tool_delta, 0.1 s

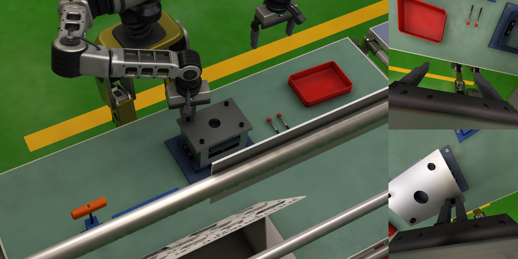R 7 1307 1031, 0 100 0, -98 0 -21, 12. L 250 1243 1282, 0 100 0, -88 0 -47, 110. Base. Camera 2374, 2 80 60, 100 -2 0

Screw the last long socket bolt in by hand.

R500500500500500559488 L500500500500500500501
